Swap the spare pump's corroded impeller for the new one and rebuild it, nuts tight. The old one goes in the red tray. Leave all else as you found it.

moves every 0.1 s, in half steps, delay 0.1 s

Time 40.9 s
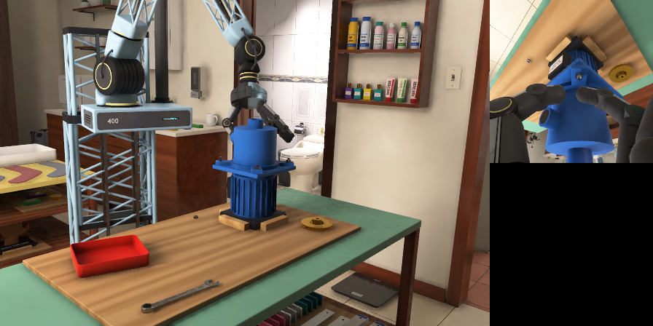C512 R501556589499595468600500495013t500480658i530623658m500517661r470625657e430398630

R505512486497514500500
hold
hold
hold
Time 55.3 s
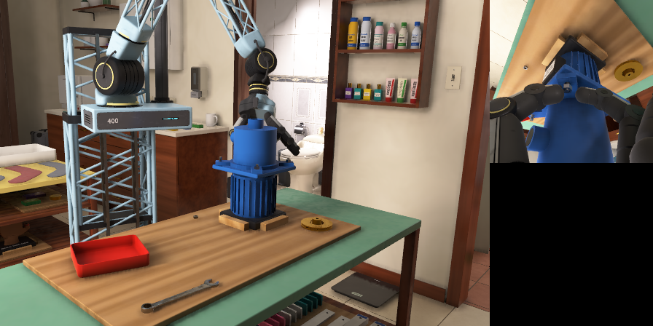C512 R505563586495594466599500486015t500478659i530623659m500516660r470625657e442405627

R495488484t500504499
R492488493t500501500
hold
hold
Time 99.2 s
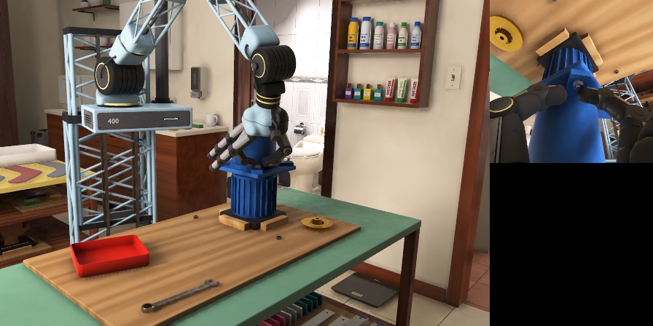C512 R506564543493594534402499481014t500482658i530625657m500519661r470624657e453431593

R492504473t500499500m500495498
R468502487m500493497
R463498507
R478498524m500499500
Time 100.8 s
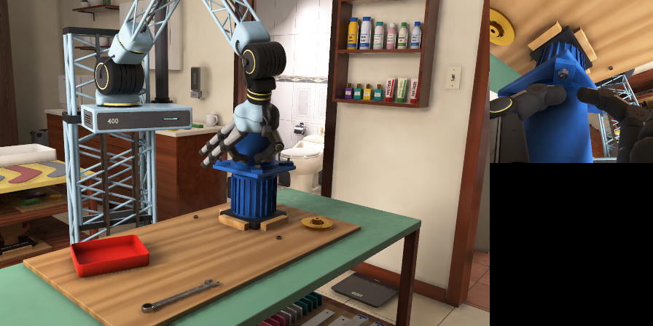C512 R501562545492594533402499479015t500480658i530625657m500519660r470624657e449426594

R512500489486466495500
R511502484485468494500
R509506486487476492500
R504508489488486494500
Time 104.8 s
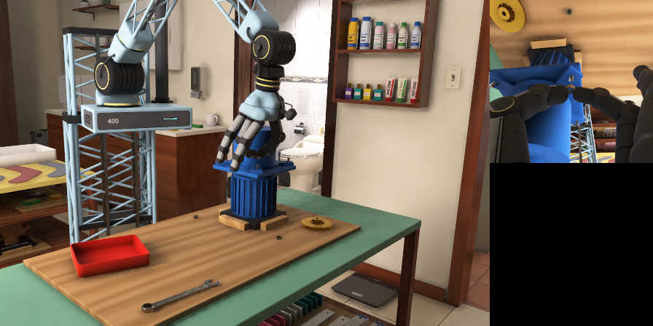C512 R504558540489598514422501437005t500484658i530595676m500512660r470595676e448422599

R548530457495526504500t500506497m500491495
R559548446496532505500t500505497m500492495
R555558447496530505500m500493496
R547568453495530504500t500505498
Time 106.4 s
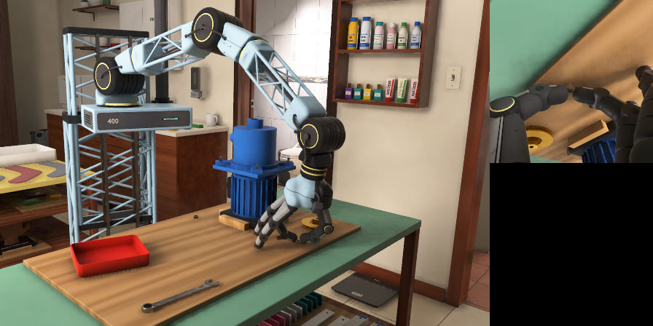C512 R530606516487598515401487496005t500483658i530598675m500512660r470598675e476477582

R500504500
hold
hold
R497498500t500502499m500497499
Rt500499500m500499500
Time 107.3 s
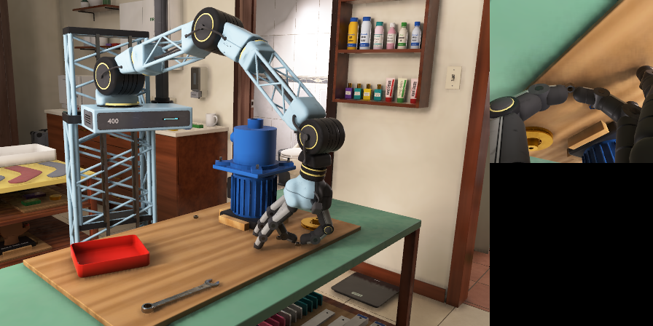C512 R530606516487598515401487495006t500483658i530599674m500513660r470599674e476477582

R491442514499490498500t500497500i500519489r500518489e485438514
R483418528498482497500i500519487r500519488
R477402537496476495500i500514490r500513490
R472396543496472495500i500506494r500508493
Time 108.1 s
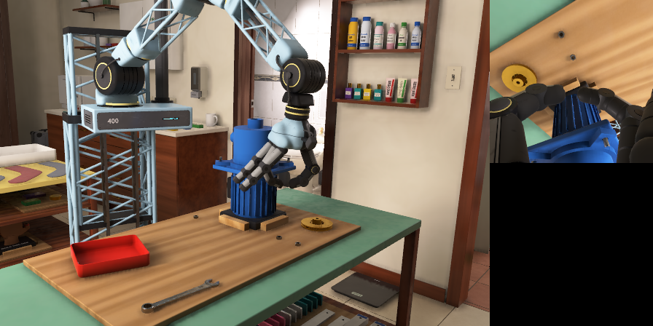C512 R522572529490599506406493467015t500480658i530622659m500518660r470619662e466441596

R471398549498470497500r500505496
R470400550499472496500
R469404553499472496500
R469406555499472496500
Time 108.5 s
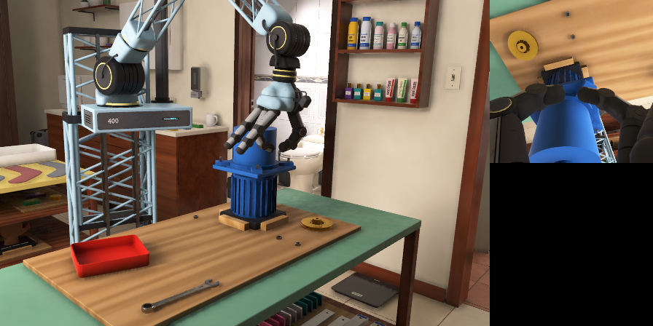C512 R516551539494600502415495448015t500480658i530624657m500518660r470624658e454421607

R468412564501472494500r500502498
R467424569501474494500
R462442576501478494500
R461462579500482497500
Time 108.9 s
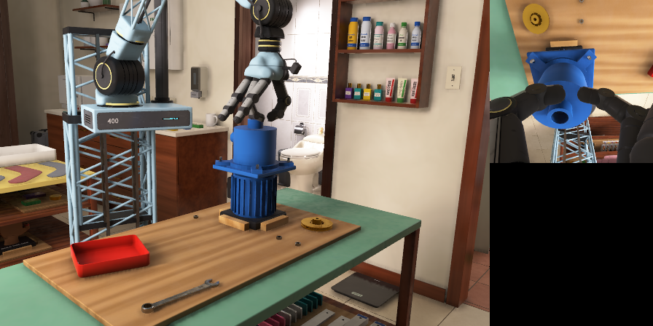C512 R509533552498600500427498432015t500480658i530624657m500518660r470623659e439406619

R469480563502486499500
R478492541502492499500
R490498520
hold
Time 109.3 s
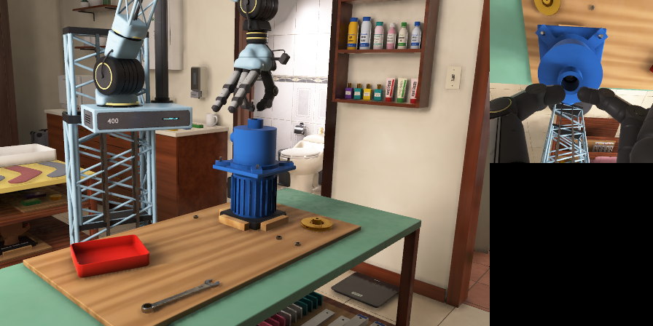C512 R503529564500600499433500426015t500480658i530624657m500518660r470623659e429398628

hold
hold
hold
hold
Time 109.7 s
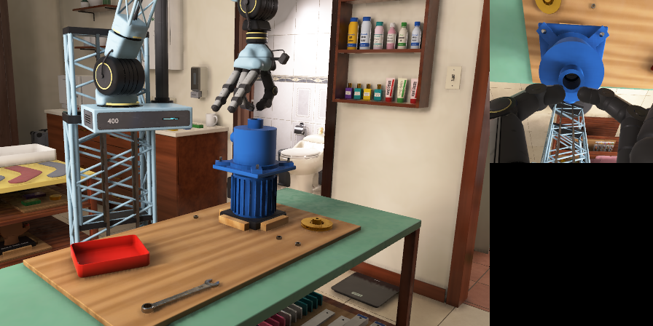C512 R503529565500600500433500426015t500480658i530624657m500518660r470623659e428398628

Rt500497503i500499501m500502503r500501499
Rt500483514i500491507m500517513r500493505
Rt500459521i500480514m500544520r500482512
Rt500441517i500472518m500560516r500474516
Rt500442506i500474514m500555505r500481510
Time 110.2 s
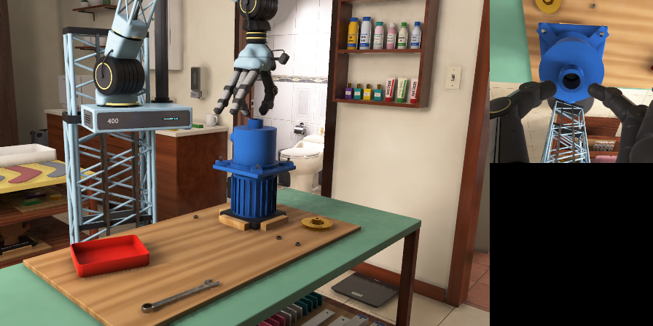C512 R503529565500600500433500426064t500458675i530612667m500545678r470609670e428398628

Rt500463499
Rt500479495m500515497r500499499
Rr500497500
Ri500499501m500502499r500497501
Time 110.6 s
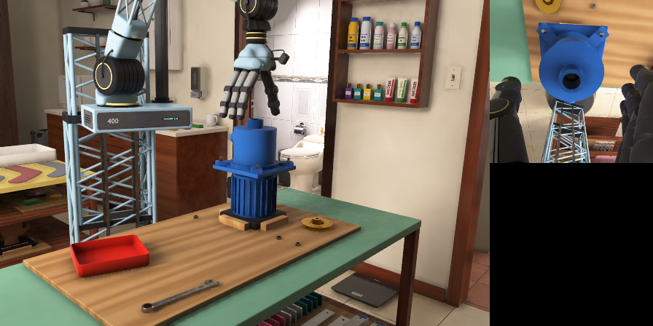C512 R503529565500600500433500426152t500410677i530591677m500589679r470594677e428398628

R500508500t500501499i500495501m500497500r500493501
R500520500500498500500t500506500i500492501m500493500r500492501
R500540497t500509500i500489500m500490500r500490500e511510482
R502558496t500505501i500499500m500499500r500499500e521516474
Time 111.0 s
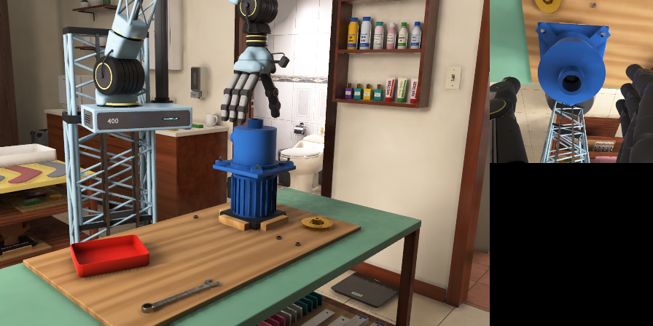C512 R503532565500600500433500425149t500412676i530585679m500585679r470585679e429398627

R502568496t500512503i500496501m500495501r500495501e527520473
R502566499t500498499i500499499m500500499r500499499
R500554500t500501498m500497499r500496499
R499538498t500499498i500498499m500498499r500498499
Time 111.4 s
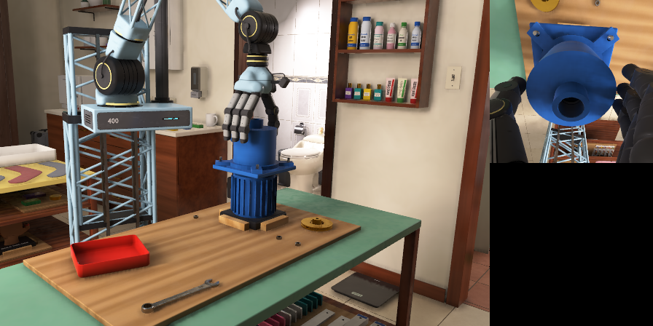C512 R504546564500600500433500425138t500419678i530580679m500580679r470580679e434402622

R500524500t500505501i500497501m500497501r500497501
R500510500t500517503i500490502m500491502r500491502
Rt500501500i500499500m500499500r500499500
Rt500504500i500498500m500498500r500497500
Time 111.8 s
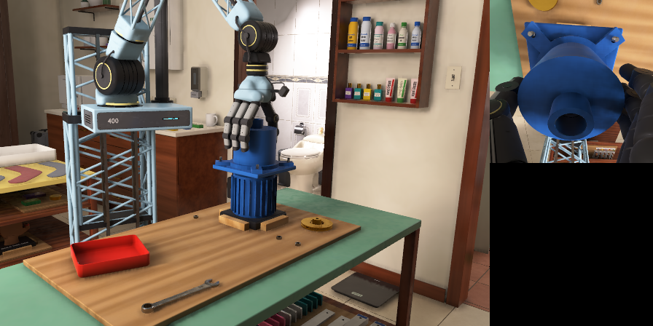C512 R504550564500600500433500425126t500426678i530574679m500575679r470575679e437404620

Rt500492498i500505499m500504499r500505499
Rt500494498i500499499m500499499r500499499
Ri500497499m500497499r500497499
hold
Ri500495500m500496500r500495500
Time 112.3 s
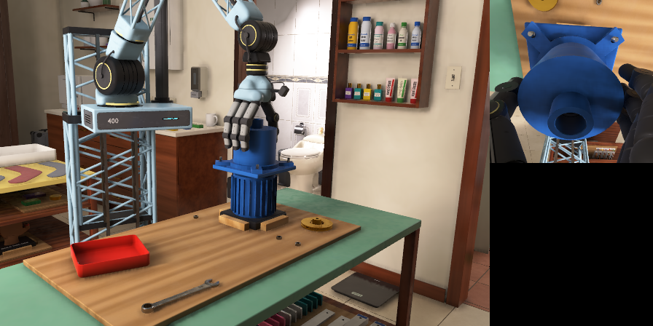C512 R504550564500600500433500425132t500420676i530574678m500575678r470575678e437404620

Ri500495500m500495500r500495500
Ri500495500m500495500r500495500
Ri500495500m500495500r500495500
Ri500495500m500495500r500495500
Ri500494500m500499500r500494500
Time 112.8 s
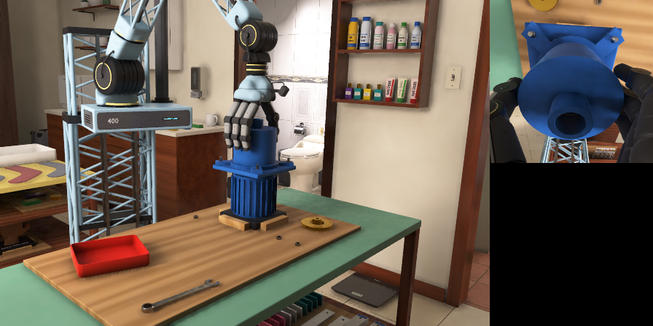C512 R504550564500600500433500425127t500419676i530567678m500569678r470567678e437404620

Ri500494500m500501500r500494500
Ri500494500m500501500r500494500
Ri500494500r500494500
Ri500494500r500499500
Rt500510500i500498500m500498500r500498500
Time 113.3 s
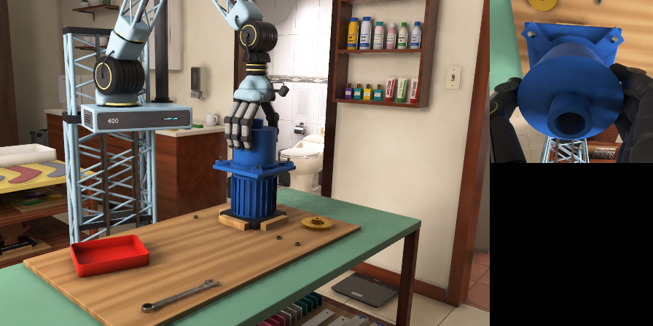C512 R504550564500600500433500425127t500419676i530560678m500569678r470561678e437404620

Rt500520502i500494501m500492501r500493501
Rt500532501i500488500m500486501r500486500
Rt500536500i500482500m500482501r500481500
Rt500532500i500481499m500481501
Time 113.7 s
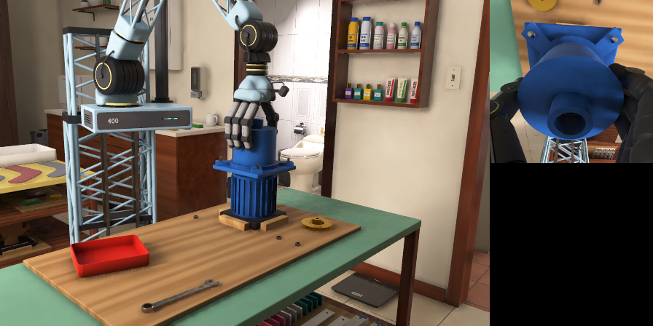C512 R504550564500600500433500425114t500430676i530559678m500567678r470560678e437404620

R500496500t500534499i500478499m500478501r500477499
R500490500t500533499m500478500
R500482500
R499472498
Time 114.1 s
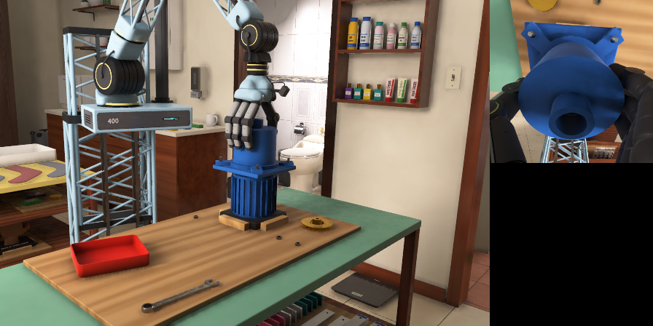C512 R504550564499600500434499425113t500430676i530559678m500567678r470560678e437404620

R497458500
R498442501
R500426500
R500412500
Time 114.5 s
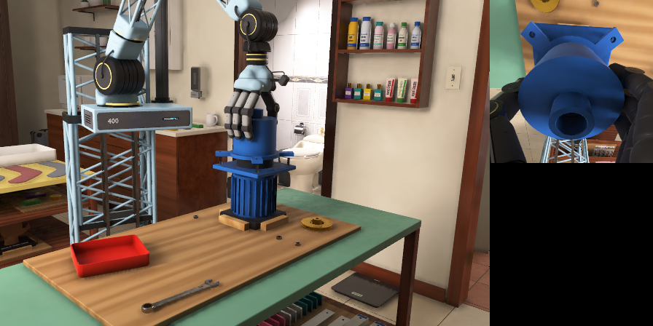C512 R504541564500600500433500425113t500430676i530559678m500567678r470560678e434402623

R498412501
R500416500
R500432500
R500452500
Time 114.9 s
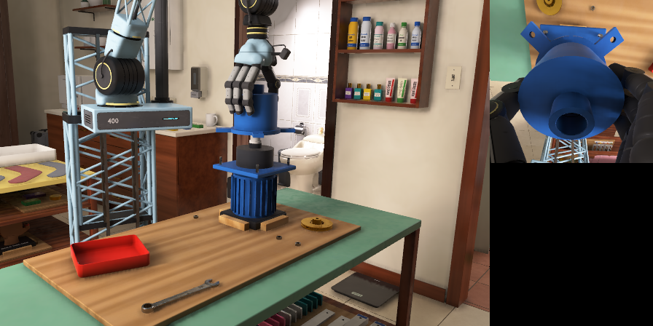C512 R504525564500600500433500425113t500430676i530559678m500567678r470560678e427397628

R500472500
hold
hold
hold
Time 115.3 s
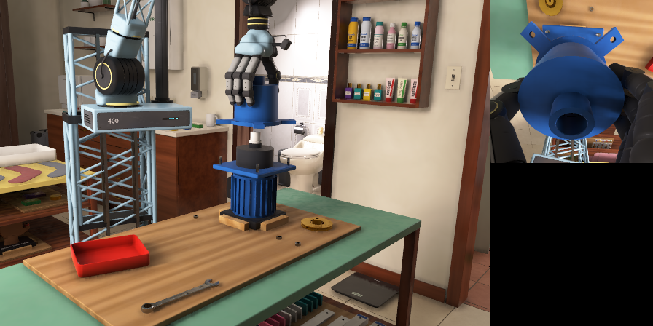C512 R504520564500600500433500425113t500430676i530559678m500567678r470560678e425396630

hold
R482494466
R467496429
R457496402
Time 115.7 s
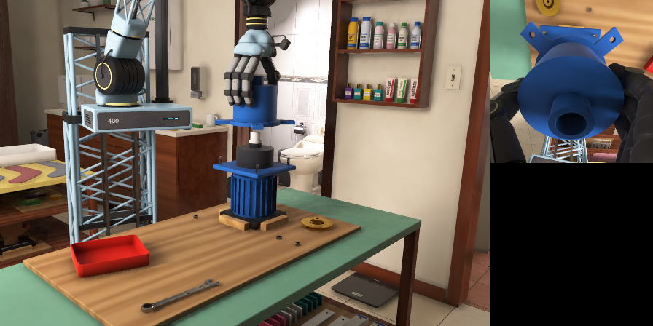C512 R502521560500600500433500425113t500430676i530558678m500567678r470560678e425396629

R458494399
R461498404
R465504406
R469516411
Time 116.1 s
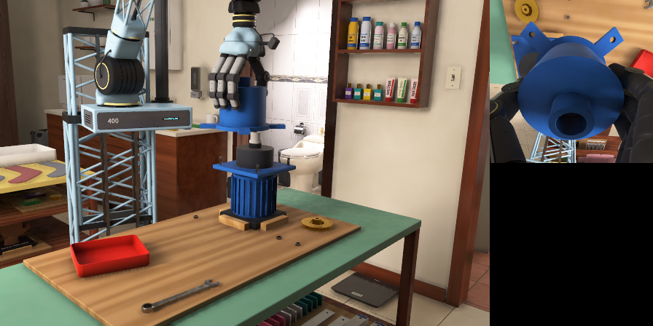C512 R494521539500600500434500425113t500430676i530558678m500567678r470560678e426400620

R475526419
R481540432
R490552440
R496564448
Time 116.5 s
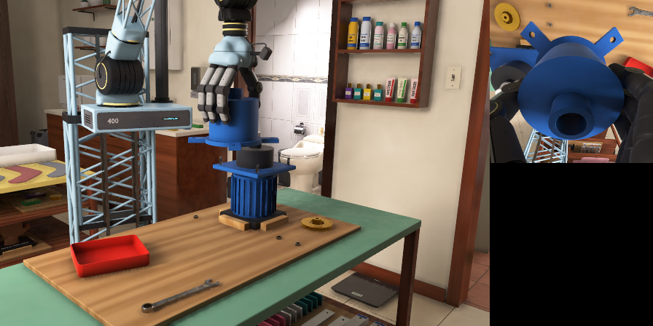C512 R489529523500600500433500425113t500430676i530558678m500567678r470560678e429406609

R501576457
R507586465
R510594473500502500500
R514598475
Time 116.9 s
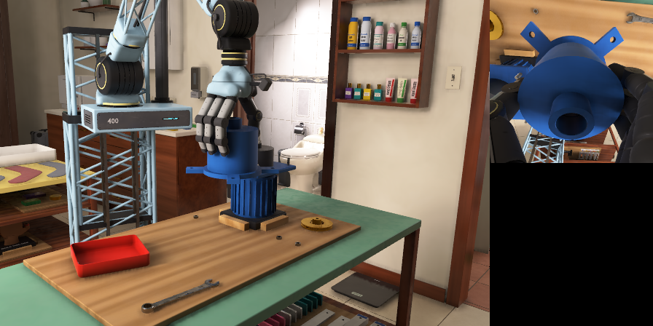C512 R489547514500600501433500425113t500430676i530558678m500567678r470560678e435415598

R514600475e529558449
R513600473e527560450
R511596474e529562451
R510588477e526560458
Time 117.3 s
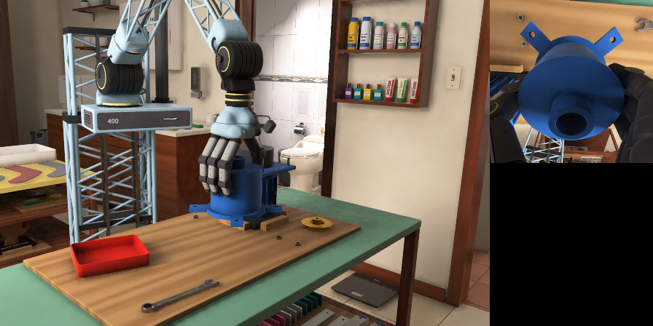C512 R492569508500600501433500426113t500430676i530558678m500567678r470560678e442427587

R510578483e524554465
R506562488e520544473
R505548494e514534479
R503532498e509524486
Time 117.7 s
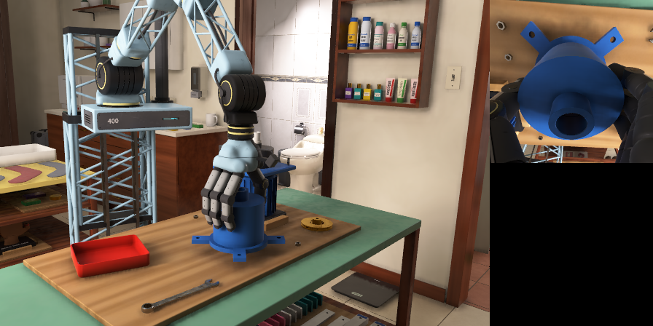C512 R493586504500600501433500426113t500430676i530558678m500567678r470560678e447439579

R502520499e507516492
Re503506498
R500496503
hold
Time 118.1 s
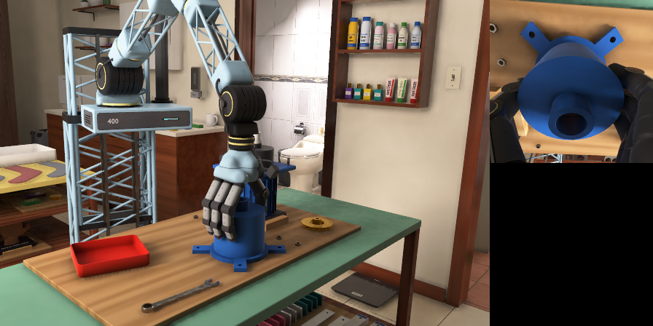C512 R494590504500600500433500426113t500430676i530558678m500567678r470560678e448443577

hold
R497500500t500526501i500484500m500484501r500484500
R499498498t500509501i500495500m500495500r500494500
Rt500499500i500501500m500501500r500501500
R500496500
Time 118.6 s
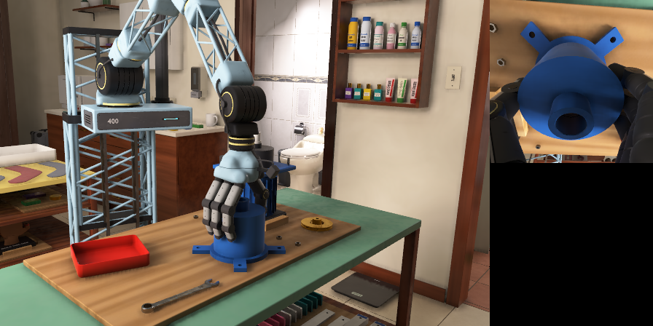C512 R494591504499600500433499426114t500429676i530559678m500567678r470560678e449443577

R498494501i500501500m500501500r500501500
R498490501t500500501
R498480501t500498500i500503500m500503500r500502500
R498464501t500495500i500509500m500507500r500509500
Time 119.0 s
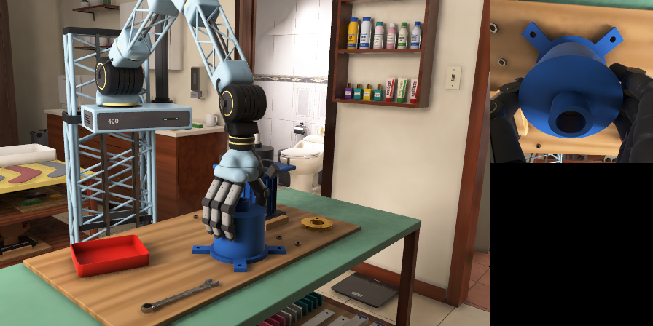C512 R494590504500600500433500426119t500427676i530561678m500569678r470562678e448443577

R502440506500500500500t500492500i500516500m500510500r500515500
R507422512t500490500i500516500m500511500r500515500
R516412525i500512500m500509500r500511500
R520412540t500497500m500504500
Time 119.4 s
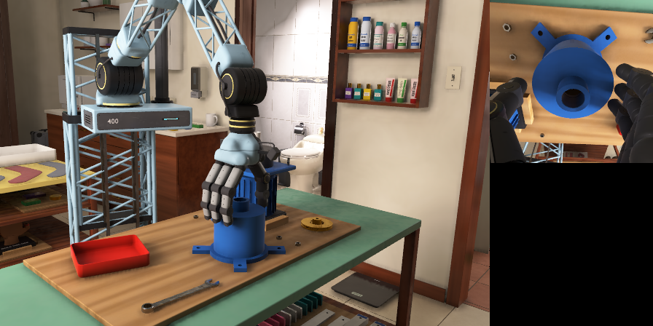C512 R494578505500600500433500426135t500420676i530574678m500579678r470575678e446436581

R523416558
R524418572t500501500m500498500
R522426586m500497500
R521434592m500498500e481442564
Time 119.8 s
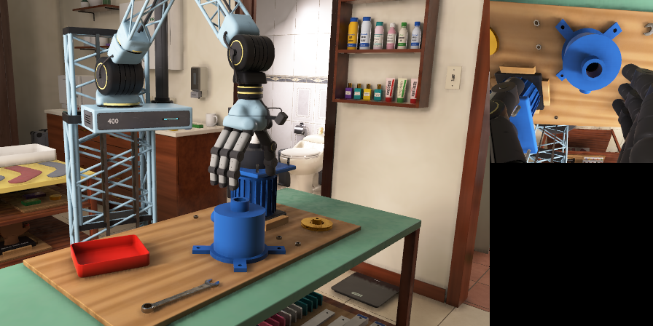C512 R499561516500600500433500426142t500417676i530580678m500583678r470581678e444424593

R517444597
R514454599
R511468602
R508480604503498500500
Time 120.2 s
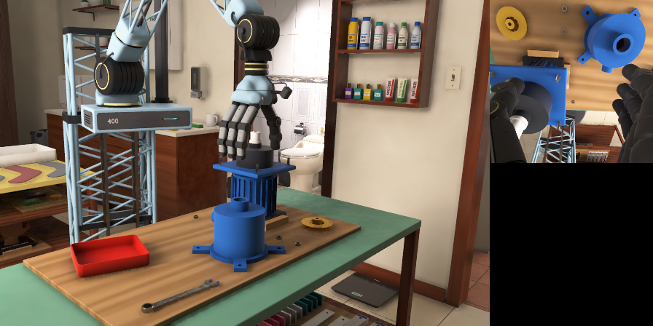C512 R503549536500600499433500426140t500417676i530580678m500580678r470581678e440412607

R503492605
R500502600
R498506578
R497506550
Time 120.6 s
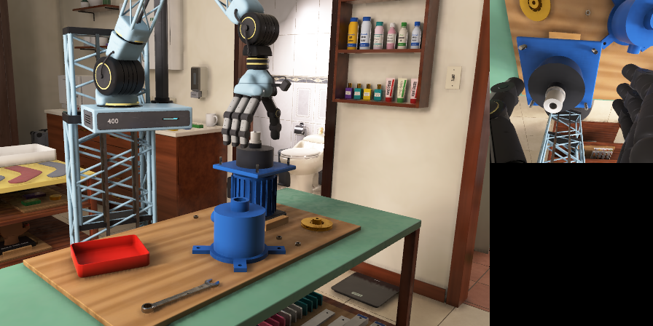C512 R504546557500600500433500425140t500417676i530580678m500580678r470581678e437405619

R498504521
hold
hold
hold
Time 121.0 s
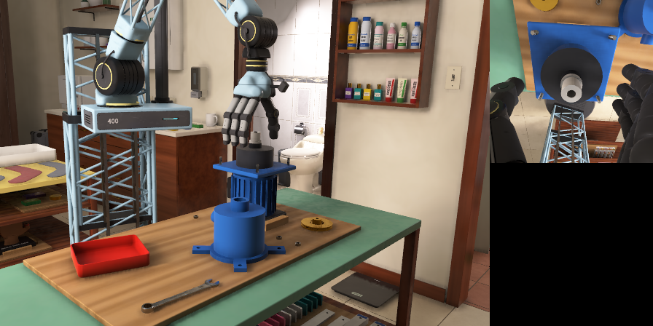C512 R504547564500600500433500425140t500417676i530580678m500580678r470581678e436403622

R500514500t500502500i500499500m500498500r500499500
R500530500t500505500i500496500m500495500r500495500
R502550499498500501500m500495500
R500556497t500504500i500496500m500495500r500496500
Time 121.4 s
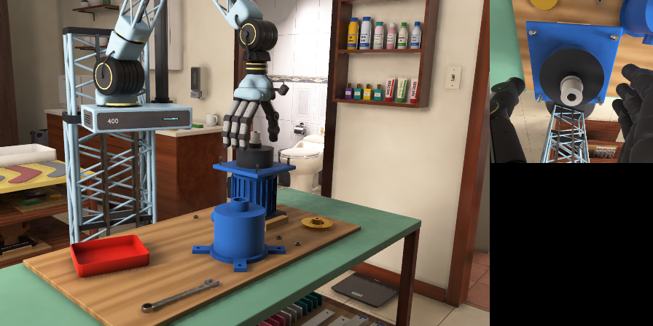C512 R504550564500600501433500425136t500419676i530579678m500578678r470579678e438405621

R498550501i500496500m500496500r500496500
R499534498t500502500i500496500
R499518498t500502500
R500506500t500501501i500499500m500498500
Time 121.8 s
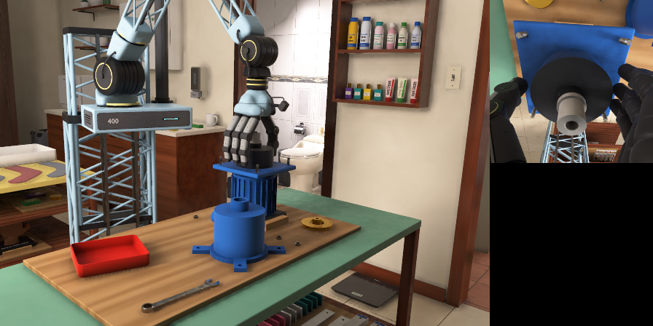C512 R504560564499600500433499425127t500423676i530574678m500573678r470574678e443408618

Rt500507502i500497501m500495501r500496501
Rt500501500i500499500m500501500r500499500
Rt500504500i500498500m500498500r500498500
Rt500500498i500499499m500498499
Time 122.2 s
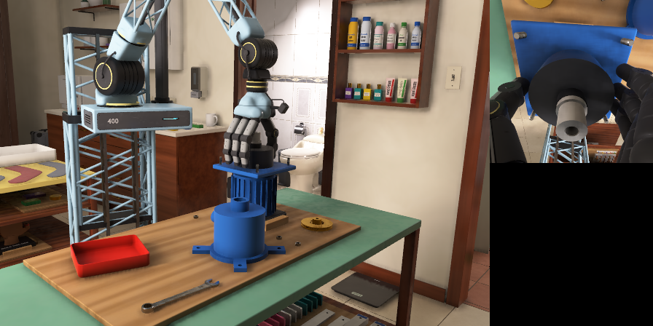C512 R504561564499600500433499425120t500427677i530572679m500570679r470571679e443409618

Rt500503499i500497499m500496499r500497499
Ri500496500m500495500r500496500
Rt500504500i500495500m500494500r500496500
Ri500495500m500494500r500495500
Rt500503500i500495500m500494500
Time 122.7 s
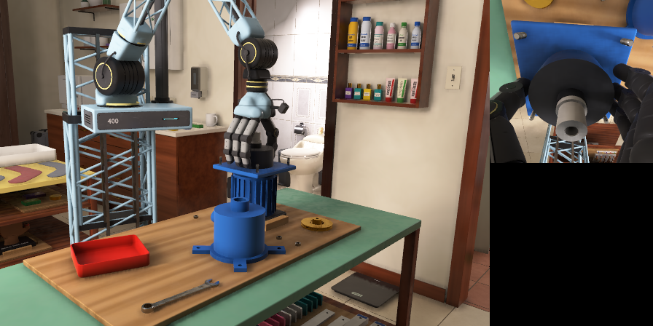C512 R504561564499600500433499425111t500430676i530567678m500564678r470567678e443409618

Rt500503500i500495500m500494500r500496500
Rt500504500i500495500m500499500r500495500
Rt500504500i500495500r500495500
Rt500504500i500495500r500495500
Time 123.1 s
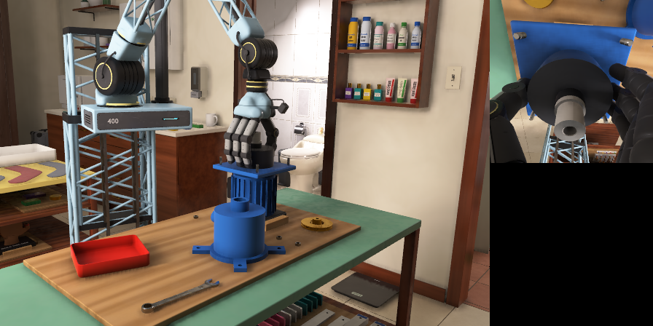C512 R504561564499600500433499425105t500433676i530561678m500561678r470562678e443409618

Rt500505500i500495500r500495500
Rt500499500i500495500r500495500
Rt500499500i500495500r500495500
Ri500495500r500495500
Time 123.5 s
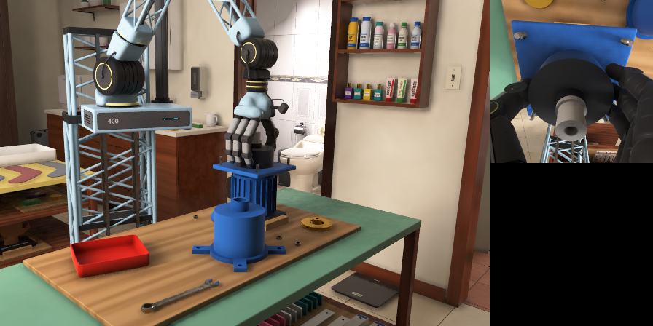C512 R504561564499600500433499425104t500435676i530555678m500562678r470556678e443409618

Ri500495500r500495500
Ri500495500r500495500
Ri500501500r500499500
Rt500512501i500497500m500495501r500497500
Rt500520500i500493500m500491501r500493500
R500498500t500526499i500488499m500488500r500489499
R499494498t500523499m500488500
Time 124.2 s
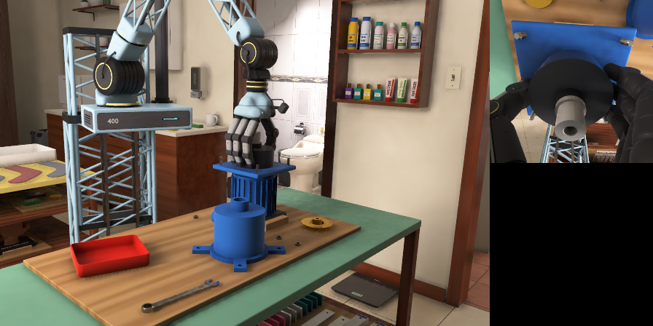C512 R504561564499600500433499425102t500436676i530553678m500561678r470553678e443409618

R499486498t500523499i500486499m500486500r500487499
R498472501
R498460501
R497444500
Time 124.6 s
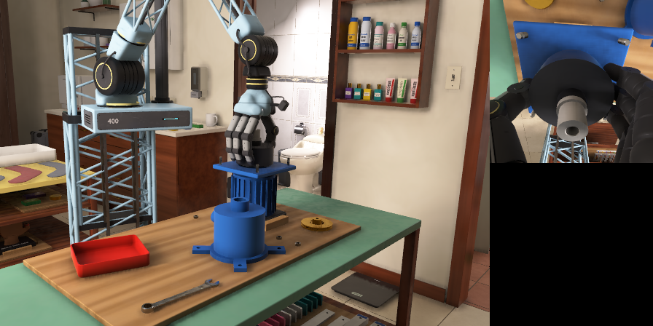C512 R504558564499600500433499425100t500437676i530552678m500561678r470553678e442408619

R492436496500498500500
R466442485500490500500
R439458471500480500500
R413482457503472500500
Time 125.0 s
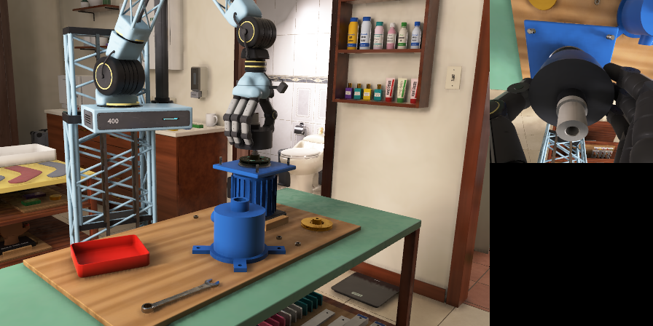C512 R501547563500600499436499424100t500437676i530552678m500561678r470553678e435403623

R405502453503466500500
R407520455500464500500
R413528457500464500500
R419538461500466500500
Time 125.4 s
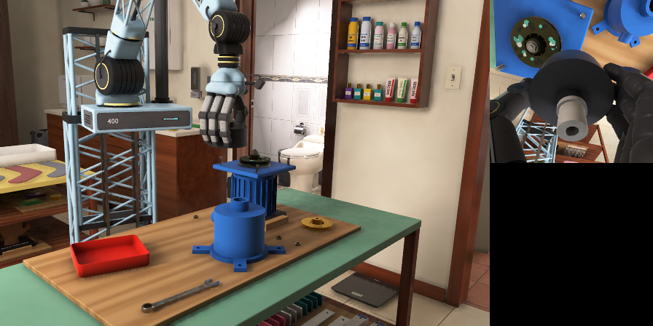C512 R483546554500600500455500411100t500437676i530552678m500561678r470553678e425400619

R427550465498466501500
R437564472498464501500
R446572478500464500500e491524442
R454586482500464500500e497532432
